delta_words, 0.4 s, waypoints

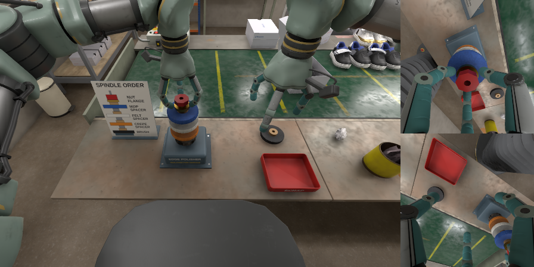R 181 303 328, 0 100 0, -100 0 -1, 114, tips 0 -65 146, 56 33 146, -56 33 146. L -57 332 406, 0 100 0, -12 0 99, 51, tips 0 33 146, 29 -17 146, -29 -17 146. Base. Head 0 50. Camera 1383, 0 77 64, 100 0 0

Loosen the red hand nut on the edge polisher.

R right 0t500500500i500500500m500500500 L right 0 cw 58 close 1t500500500i500500500m500500500 B500500500 E500499
